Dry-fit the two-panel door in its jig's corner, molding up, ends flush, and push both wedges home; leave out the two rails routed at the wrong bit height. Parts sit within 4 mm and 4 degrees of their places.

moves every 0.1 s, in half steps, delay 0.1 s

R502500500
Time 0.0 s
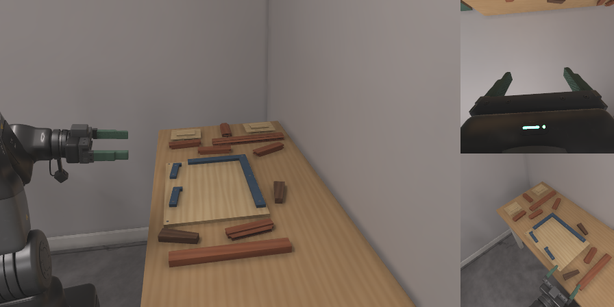C525 R438587454596514525475498597110e396508386

B500502500
B500506499
R500500500 B500513498
B499520498
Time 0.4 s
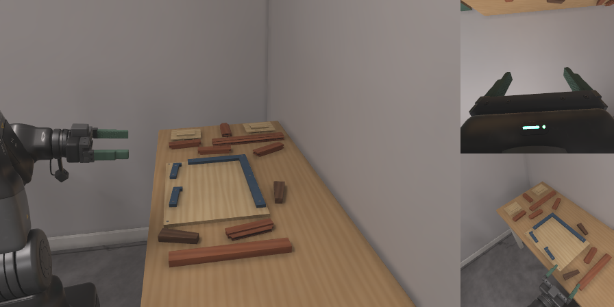C525 R437587456596514525475498597110e395508389

B499527497
B499533497
B500538496
B499544495
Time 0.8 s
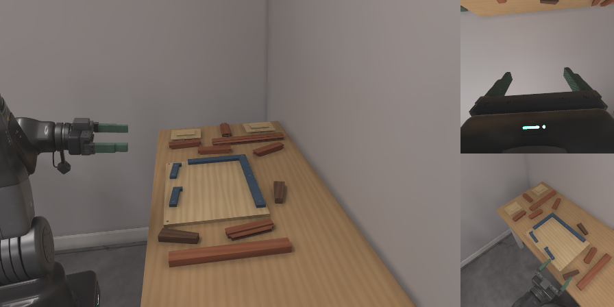C525 R434587469596514524476498597110e391508402

B499549494
B499554494
B499558494
B499561493
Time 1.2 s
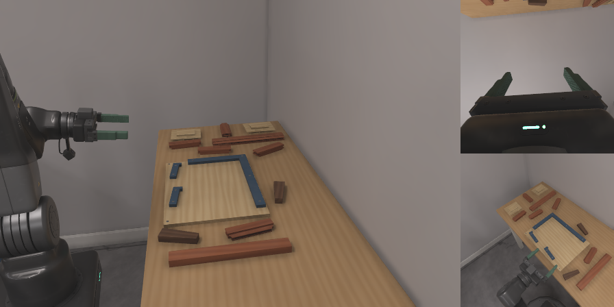C525 R429587490597514522478498598110e385508424

B499564493
B499567492
B499570492
B499572492
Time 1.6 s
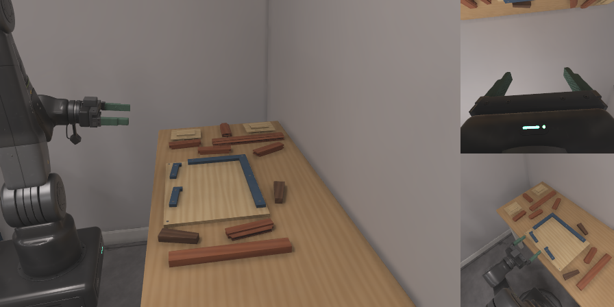C525 R422587521597514520481498598110e378508452

B499573492
B499573492
B499572492
B499571492
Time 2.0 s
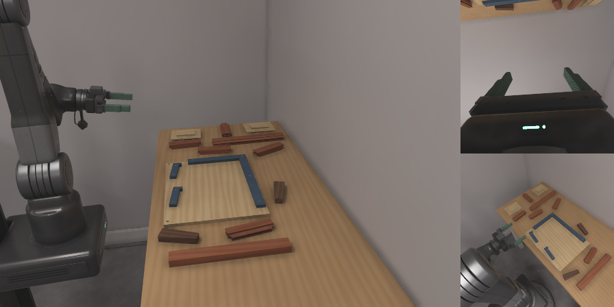C525 R417588547598514517483498598110e370508482

B499570492
B499568492
B499565493
B499562493
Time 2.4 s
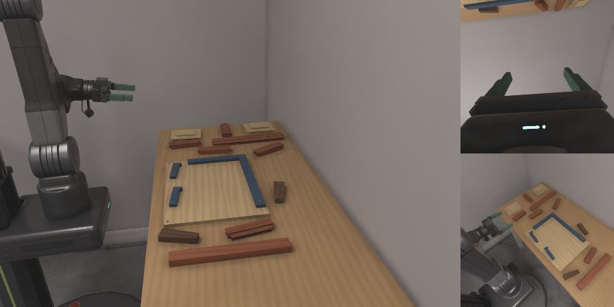C525 R412588578598514515485498599110e364508511

B499559493
B499555494
B499549495
B499544495
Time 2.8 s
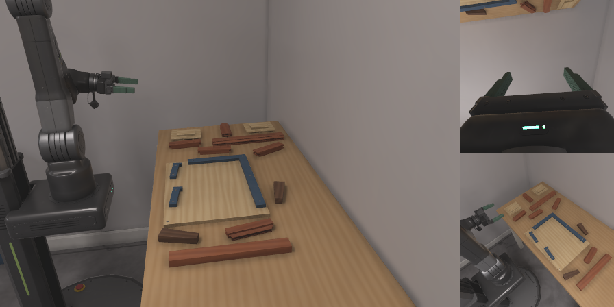C525 R409588598598514513487498599110e360508535

B499539495
B499534496
B499527497
B500521498
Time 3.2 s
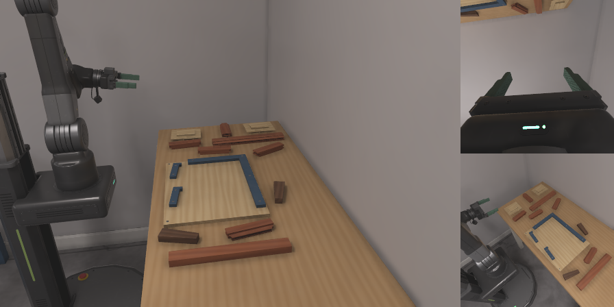C525 R408588612598514512488498599110e357508549

B500514499
B500508499
hold
hold
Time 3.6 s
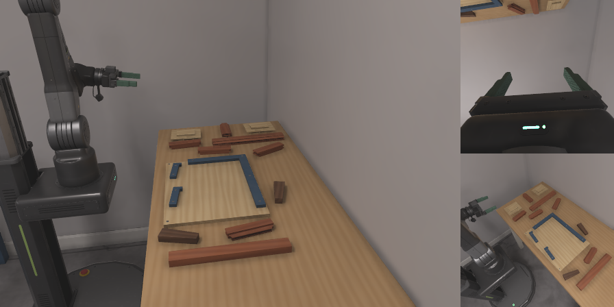C525 R407588615598514512489498599110e357508553

hold
hold
R508506502504506504460
R516514506510512510460
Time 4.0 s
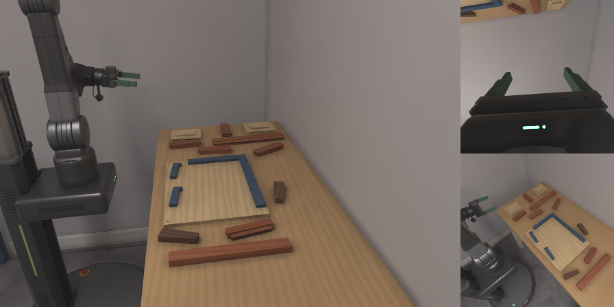C525 R408588615598515510490497599110e357508554

R528526514518522518460
R538536518526530524500
R546546522532536528500
R550552524536542528500
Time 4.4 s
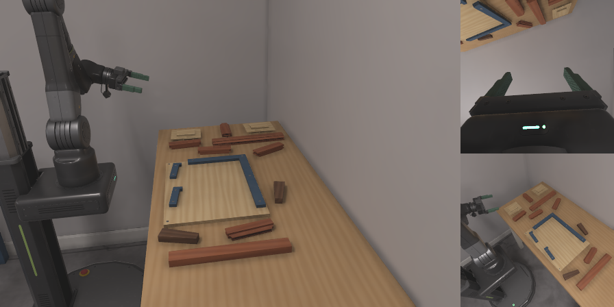C525 R416596619595530494513478597110e357509564

R554556524540544526500
R554558524542544524500
R556556524542546524480
R556556524542546522500
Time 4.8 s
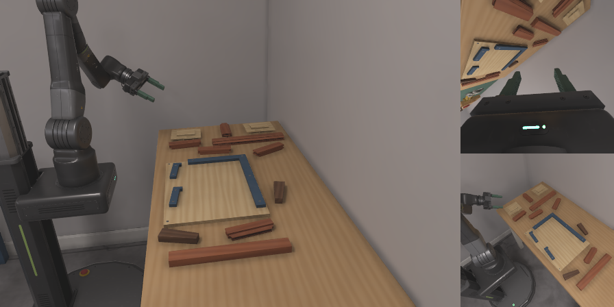C525 R428608625582552475550457575070e362512579

R558556524542546518500
R560554522542546516500
R564552522542546514500
R566552520542546512500
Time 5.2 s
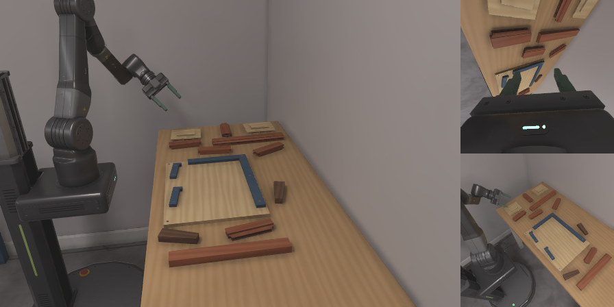C525 R441620630564570469576446536069e372517590

R568552520542548510500
R570550518542548508500
R574548518542548506500
R580546515542550506500
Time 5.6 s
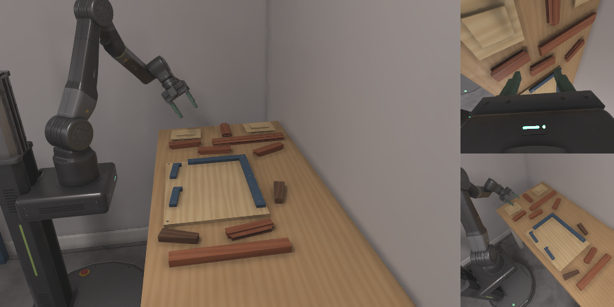C525 R457632634549583472584447488069e384523598

R584546511542550504500
R588544507542550502500
R590540503542550502500
R594538499540550502500
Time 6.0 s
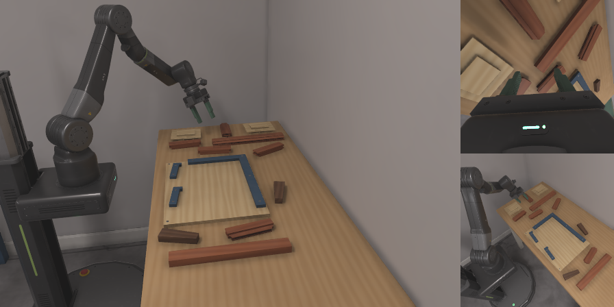C525 R479643636537592485568462437069e399531601

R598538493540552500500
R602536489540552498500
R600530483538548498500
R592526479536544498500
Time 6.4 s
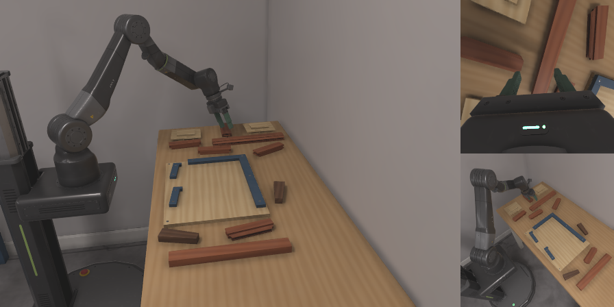C525 R499650634534594497542482411069e415539600

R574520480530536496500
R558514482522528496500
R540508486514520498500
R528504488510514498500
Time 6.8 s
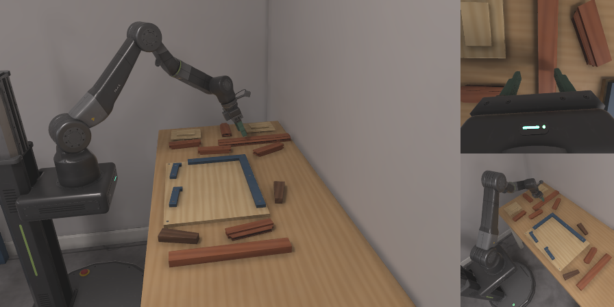C525 R513654630536593505520498402069e423545598

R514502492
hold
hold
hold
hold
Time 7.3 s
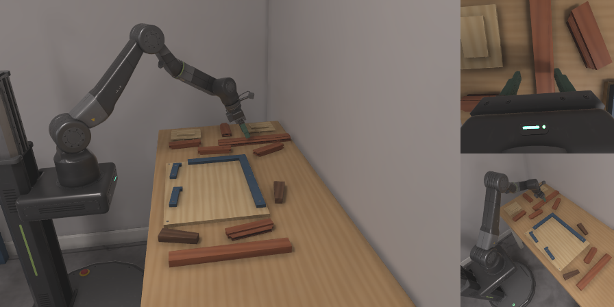C525 R515654629537593506517500402069e424545597

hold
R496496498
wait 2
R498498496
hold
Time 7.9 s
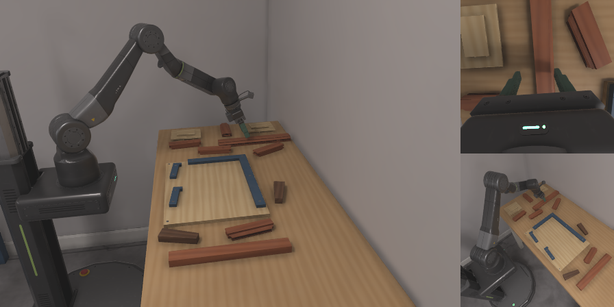C525 R514654629537593506517499402069e424545597

R502498496
R514496490
R528496484502502500500
R530496484
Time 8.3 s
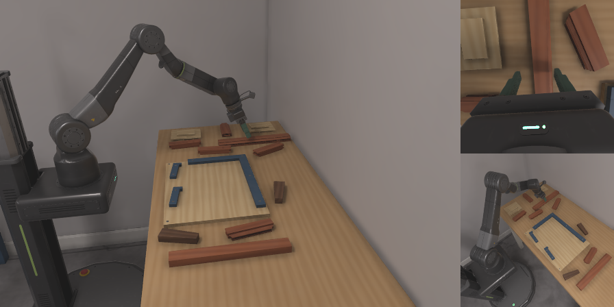C525 R517654628537593506517500401069e426546596

R524496486
hold
R502498496
hold
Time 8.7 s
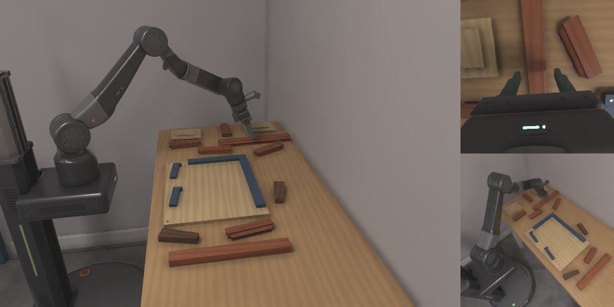C525 R521654626537593506517500401069e427547595

hold
R502508500
R506518500
R508522500
R508520500
